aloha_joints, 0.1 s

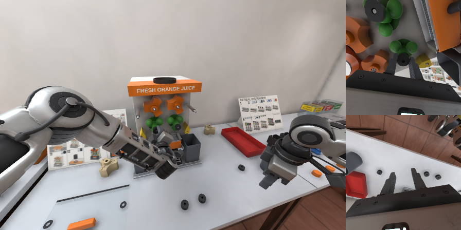R joints 25 74 -16 127 79 -99 0, 357 -336 192, 15 1 -99, -64 77 -9, 42. L joints 105 -6 -140 90 22 -88 -171, 602 26 239, 99 17 0, -11 63 -77, 31. Torso joints 395. Base. Camera 131 -8 541, 90 -8 -42, -9 -100 0
[1.839, -0.109, -2.445, 1.565, 0.385, -1.540, -2.976, 0.28, 0.444, 1.293, -0.286, 2.211, 1.371, -1.736, 0.005, 0.38, 0.395, 0.000, 0.000, 0.000]

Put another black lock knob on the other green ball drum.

[1.840, -0.109, -2.449, 1.561, 0.383, -1.537, -2.982, 0.38, 0.443, 1.294, -0.285, 2.211, 1.371, -1.735, 0.005, 0.38, 0.395, 0.000, 0.000, 0.000]
